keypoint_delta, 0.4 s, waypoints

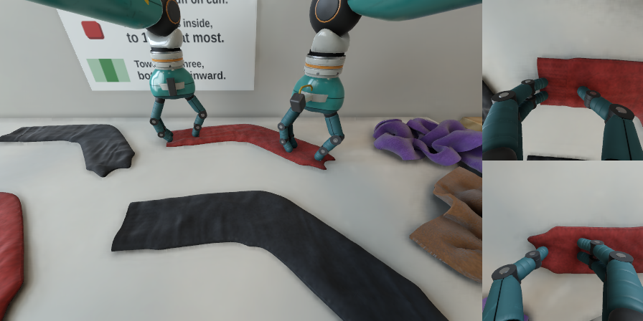R 136 217 348, 0 100 -1, -77 0 63, 44, tips 0 -31 146, 12 30 147, -12 30 147. L -145 218 425, 0 100 0, 97 0 25, 45, tips 0 32 146, 12 -30 147, -12 -30 146. Base. Head 0 35. Camera 1056, 0 58 82, 100 0 0

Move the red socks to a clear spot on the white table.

R500505500496500503503500497t500502500i500498500m500498500 L500503500497500500505500502t500497500i500502500m500502500
